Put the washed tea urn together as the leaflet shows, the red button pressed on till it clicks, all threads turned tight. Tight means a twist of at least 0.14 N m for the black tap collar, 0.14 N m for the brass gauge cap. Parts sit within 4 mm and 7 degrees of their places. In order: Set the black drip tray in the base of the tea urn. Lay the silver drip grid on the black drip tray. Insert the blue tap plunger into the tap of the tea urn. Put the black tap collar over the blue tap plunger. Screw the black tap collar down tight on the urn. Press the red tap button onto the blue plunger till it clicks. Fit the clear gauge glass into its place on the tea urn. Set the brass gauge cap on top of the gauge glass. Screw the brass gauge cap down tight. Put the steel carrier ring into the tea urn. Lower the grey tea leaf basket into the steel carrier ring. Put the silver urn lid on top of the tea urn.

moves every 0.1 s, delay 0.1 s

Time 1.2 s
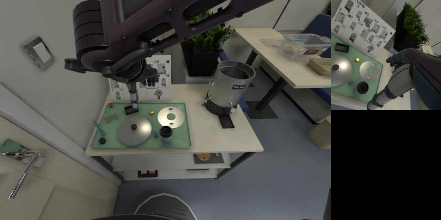C549 R481559317500600500520500598080t513490603i518589604m503590605r489590602l476588586e538490276 E511550

hold
R499500499
R496502498497502504500
R492506495493505509500e503504505
R487509492488509516500e505506507
R480509489483514522500e507508510
R474508486478519528500e510512514
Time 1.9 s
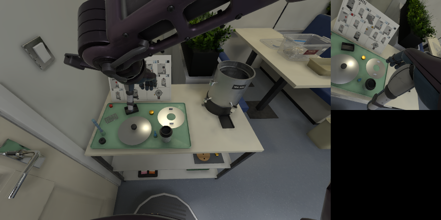C549 R477562314484598489527515595080t513490603i518589604m503590605r489590602l476588586e540493279 E511550

R468504486473524533500e512516517
R463498488467530538500e514519519
R459489493462536541500e516523520
R459479501456542543500e517526521
R463470514450547544500e519530521
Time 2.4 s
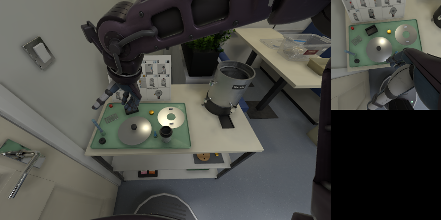C549 R458560308422556471536577552080t513490603i518589604m503590605r489590602l476588586e546502288 E511550

R471464530444550544500e520533521
R483463548438553543500e520537521
R497468565432555543500e521540519
R513481577429555541500e520541517
R529498585425555540500e520543514
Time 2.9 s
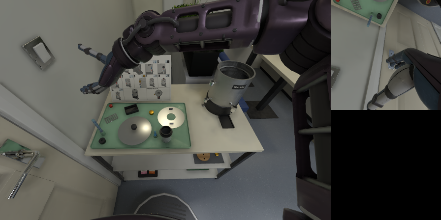C550 R448541332409487540466580450080t513490603i518589604m503590605r489590602l476588586e555519297 E511550

R544518586424554539500
R555538580424553539500
R561556569426551538500
R562570553429549536500e515542504
R560579536432546533500e516541500
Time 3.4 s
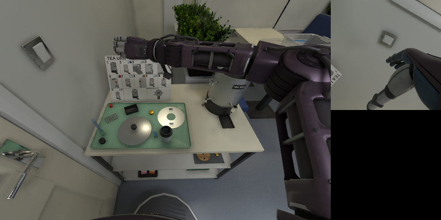C550 R474559372471543585406468484080t513490603i518589604m503590605r489590602l476588586e563540301 E511550

R555581518436543530500
R549579504442540527500
R540572494449536522500
R532563487455532519500
R524552483462527515500
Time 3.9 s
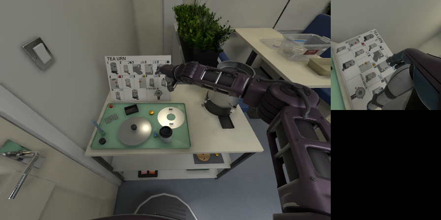C550 R499599375478594526451467580080t513490603i518589604m503590605r489590602l476588586e568557299 E511550

R518540483470521511500e505513497
R512528486478515508500
R507517491486510505500
R502508495493505502500
hold
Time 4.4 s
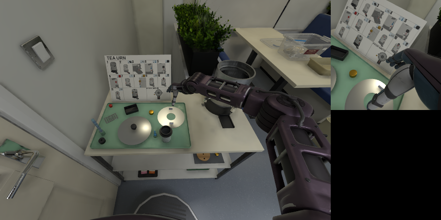C550 R506614368464593494481499598080t513490603i518589604m503590605r489590602l476588586e570561298 E511550

hold
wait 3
R498499499
hold
R498499498
hold
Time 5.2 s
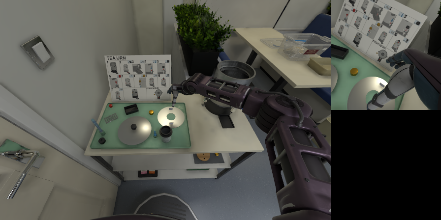C550 R506614368465593494481500598080t513490603i518589604m503590605r489590602l476588586e570561298 E511550

R499499499
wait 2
Rr500498500
Ri501500500m501500500r500479500l501492504
Ri502500500r501454487l503466504
Rm502500500r502451465l506448486
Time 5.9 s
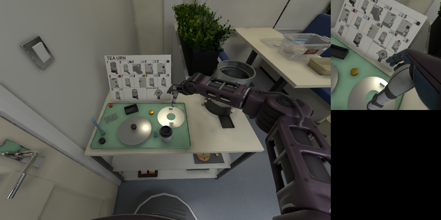C550 R506614368465593494481500598080t513490603i519589604m504590605r490565601l478575591e570561298 E511550

Rr502469458l505458464
Rr501489471l503481464
Rr501498489
Rl500500495
Rr500500498l500500498 B501501501
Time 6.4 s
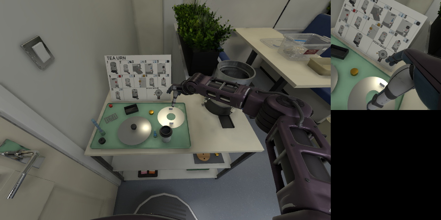C550 R506614368465593494481500598080t513489603i520589604m505590605r492533559l482532553e570561298 E511550

Rr500501496l500500497 B505509509
B511522523
Rr500500499 B517536537
B522546546
B524550550
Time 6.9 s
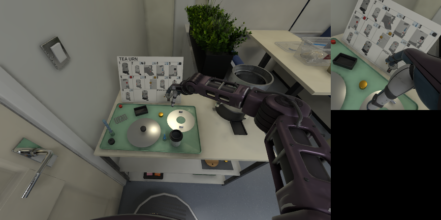C549 R505614368465593494481500598080t513489603i520589604m505590605r492534556l482532550e572561296 E511550

B523547547
B519539540
B513526527
B505511512
hold
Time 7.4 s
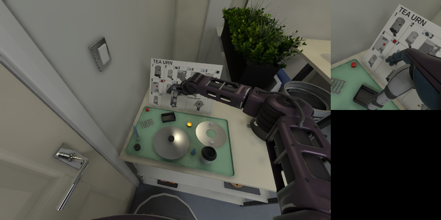C550 R507614367465594493481500598080t513489603i520589604m506590605r492533556l482532550e572561296 E511550

hold
hold
hold
hold
hold
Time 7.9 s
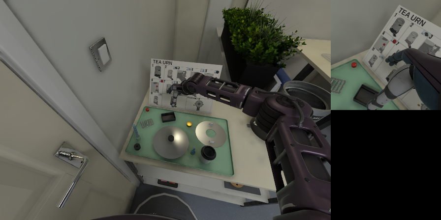C550 R506614368465593493481500598080t513489603i520589604m506590605r492533556l482532550e570561298 E511550

hold
hold
hold
hold
R499501499
R499506499e500507500
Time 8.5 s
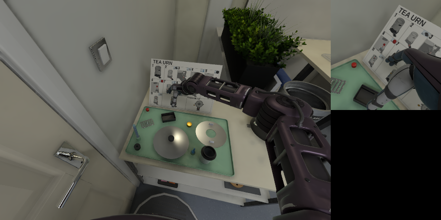C550 R506614368465593494481500598080t513489603i520589604m506590605r492533556l482532550e570561298 E511550

R499514499e500515500
R499522499e499522501
R499527499e499526500
R499524499e499524500
R498520499e499520500
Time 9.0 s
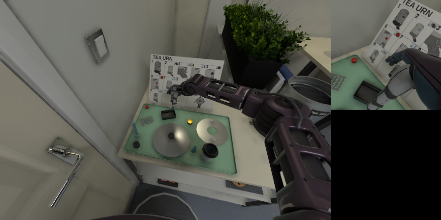C550 R506616367465593493481500598080t513489603i520589604m506590605r492533556l482532550e570563298 E511550

R499516500e500517500
R499519500e500519500
R499520499e500521500
R499518499e500519500
R499517499e500517500
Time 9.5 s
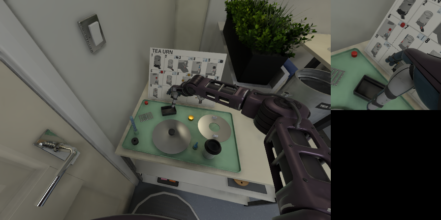C550 R506616368465593493481500598080t513489603i520589604m506590605r492533556l482532550e570562298 E511550

R499517499e500517500
R499516499e500517500
R499515499e500517500
R499513500e500515500
Re501510501
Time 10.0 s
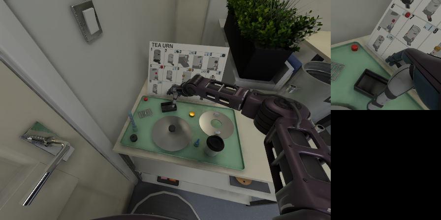C550 R506616367465593493481500598080t513489603i520589604m506590605r492533556l482532550e570562298 E511550

R499502500
hold
R499499499
hold
hold
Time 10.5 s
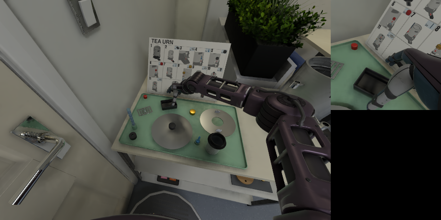C550 R506613368465593494481500598080t513489603i520589604m506590605r492533556l482532550e570561298 E511550

R497507500t500505501i500492501m500495500
R495514501
R494520501t500505501m500495500
R495521500t500503501i500499500m500499500r500500499
R497518499t500509501i500497500m500497500l500500499
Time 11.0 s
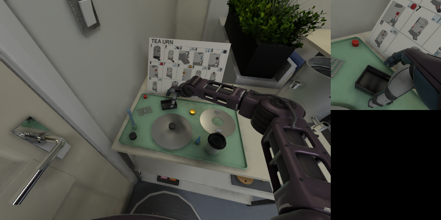C550 R504620368465593493481500598075t513495605i520581605m505584605r492533556l482532550e568565299 E511550

R498513499t500502500i500501500l500501500
R499507500t500505500i500497500m500496500l500500499
Rt500497499i500501500m500499500l500500501
Ri500501500
R499499499
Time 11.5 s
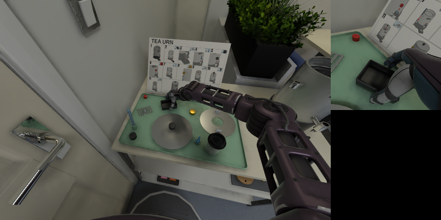C550 R504624368465593493481500598069t513499605i520580605m505581605r492533555l482533550e567567298 E511550

hold
Rt500505500i500495500m500495500
Rt500506500
Ri500495500m500495500l500500499
Rt500505500i500495500m500495500
Rt500505500i500495500m500495500
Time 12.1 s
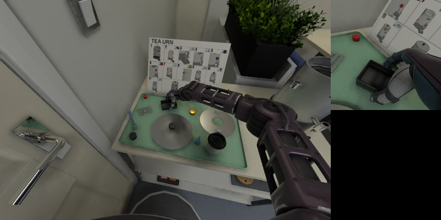C550 R504624368465593494481500598060t513503604i520575605m505576605r492533555l482533550e567567298 E511550

Rt500505500i500495500m500495500
Rt500501500i500495500m500495500
Rt500504500i500498500m500498500
Rt500514499i500495500m500495499r500501499l501500499
Rt501524497i500492499m500492498r500500497l501500498
R499496499t501525497i499490499m500490498
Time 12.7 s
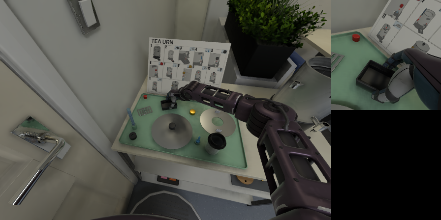C550 R504624368465593494481500598051t513507604i520571605m505571605r492534554l482533549e567567298 E511550

R499491499t502525496i499487499m500488498r500500498l501500498
R499486500m499487498r500500498l500500498
R499484500r500500498
R499486499r500500498l500500498
R499492499
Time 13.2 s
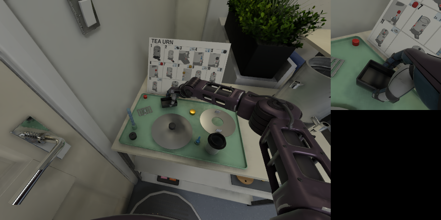C550 R504618368465593494481500598050t513508604i520571605m505571605r492533551l482533546e568564299 E511550

Rr500500498l500501498
hold
hold
R502489497500501500500r499501499l500501499
R507480494500503500500e511486497
R520480487500508500500e525482490
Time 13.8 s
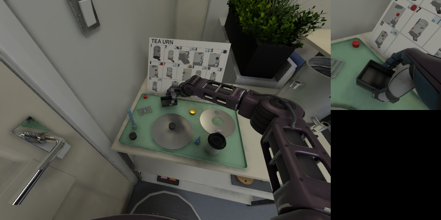C550 R505615368465593494482500598050t513508604i520571605m505571605r492534548l482534544e570562298 E511550

R532487478500514500500
R543493471500518500500r500501499l500501499
R548494468500520500500
R550495467499521500500
R550496467499521499500
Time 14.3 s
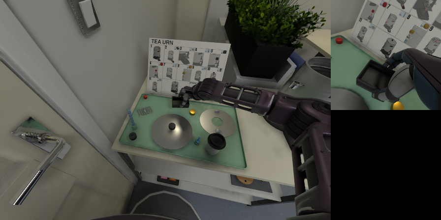C550 R523610356464593504509499600050t513508604i520571605m505571605r491535547l482535543e590559286 E511550

R549496467499521499500e534497465
R549497468499521499500e531496464
R550497468499521500500e528498462
R550496467499521500500e526499460
R550496467499521499500e524497459
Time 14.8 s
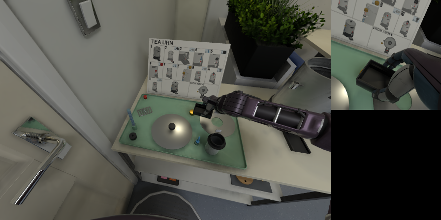C550 R548609341468593516544500590050t513508604i520571605m505571605r491535547l482536543e605559267 E511550

R550496467499521499500e521495459
R550496467499521499500e518495458
R549496467499521499500e515496458
R550496467499521499500e513496456
R550497468499521499500e510494458
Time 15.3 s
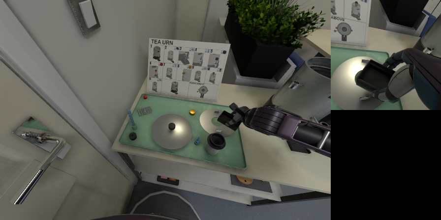C549 R573607325476594525573500569050t513508604i520571605m505571605r491535547l482536543e614556247 E511550

R550499468499521500500
R549500469500521500500
R549502468499521499500
R549504468499521499500
R549506468499521500500
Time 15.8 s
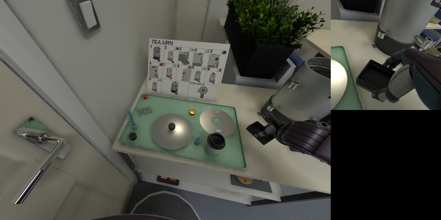C549 R599607310487594532592500539050t513508604i520571605m505571605r491535547l482536543e616554227 E511550

R549508469500521500500
R549510469500522499500
R548512469499521499500
R546513471499520499500
R543512474499518500500
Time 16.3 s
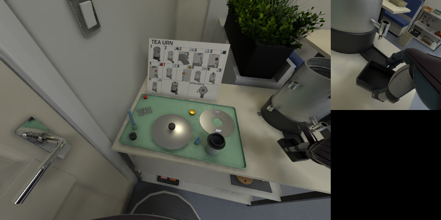C549 R624612294499594534600500503050t513508604i520571605m505571605r491535547l482536543e614552214 E511550

R537512479500516500500
R529513485500513499500
R519514494500508499500
R509514502500504500500
R503509504
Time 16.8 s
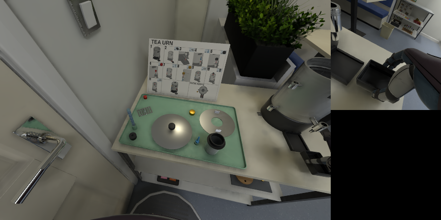C549 R639619286506594533598500482050t513508604i520571605m505571605r491535547l482536543e614553214 E511550

R500504502
R499500500499500499500
hold
hold
hold
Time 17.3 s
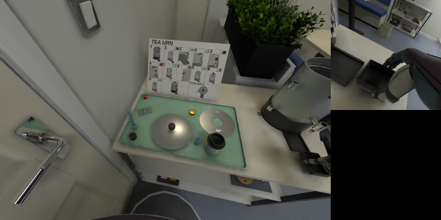C549 R640621287507594533598500481050t513508604i520571605m505571605r491535547l482536543e615553215 E511550

hold
hold
R499499501
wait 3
R499502502
R499505503500500499500
R500507506
R500507508500501498500
